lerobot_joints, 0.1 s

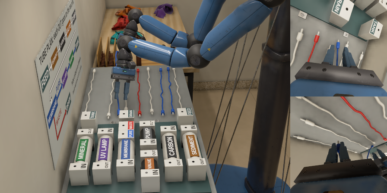R joints 25 11 107 26 -101 -51, 537 -322 114, 41 29 -87, -58 82 0, 13. L joints -35 35 63 -30 -102 -58, 585 -8 80, 21 45 -87, 97 -1 23, 29. Torso joints 726. Base. Camera 743 1398 848, -16 -86 -48, -98 20 -3
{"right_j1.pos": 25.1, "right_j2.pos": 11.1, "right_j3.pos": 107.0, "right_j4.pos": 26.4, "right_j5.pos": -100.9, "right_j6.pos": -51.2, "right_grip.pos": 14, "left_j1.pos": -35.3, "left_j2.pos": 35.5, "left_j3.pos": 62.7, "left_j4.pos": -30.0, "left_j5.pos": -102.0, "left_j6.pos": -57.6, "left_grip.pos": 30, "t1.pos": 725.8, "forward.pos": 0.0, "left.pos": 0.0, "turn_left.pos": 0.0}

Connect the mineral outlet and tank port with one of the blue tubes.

{"right_j1.pos": 25.1, "right_j2.pos": 11.0, "right_j3.pos": 107.0, "right_j4.pos": 26.4, "right_j5.pos": -100.8, "right_j6.pos": -51.2, "right_grip.pos": 0, "left_j1.pos": -35.3, "left_j2.pos": 35.5, "left_j3.pos": 62.7, "left_j4.pos": -30.0, "left_j5.pos": -102.0, "left_j6.pos": -57.6, "left_grip.pos": 30, "t1.pos": 725.8, "forward.pos": 0.1, "left.pos": -0.2, "turn_left.pos": 0.0}
